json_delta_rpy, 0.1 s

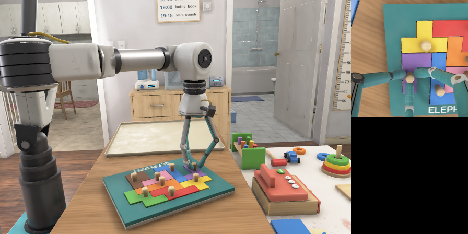R 626 -391 41, -2 -1 -100, -99 14 2, 16, tips 0 -14 199, 13 8 200, -13 7 199. Base. Camera 545 -1063 366, 5 96 -27, 100 -6 -4

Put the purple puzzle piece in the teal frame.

{"arm": {"grip": 0.16}}
